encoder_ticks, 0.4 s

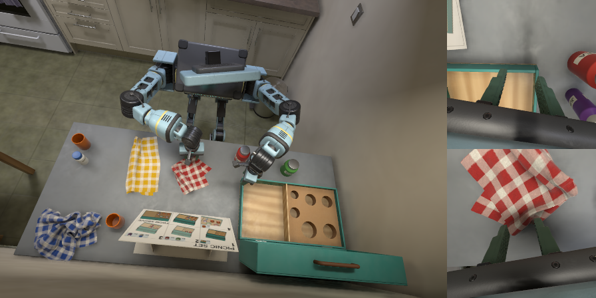R joints 147 18 -96 88 -74 91 61, 547 -48 94, 4 -1 -100, 15 -99 1, 40. L joints 157 28 -111 65 -59 90 -70, 647 210 162, 4 -13 -99, -97 24 -7, 46. Torso joints 225. Base. Camera 973 3 1111, -44 10 -90, -6 99 13
3722,2250,961,3050,1206,3078,2743,40,3840,2361,783,2782,1376,3067,1246,46,225,0,0,2048

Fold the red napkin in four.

3707,2190,949,2988,1227,3071,2890,40,3839,2360,783,2781,1377,3067,1245,46,225,0,0,2048
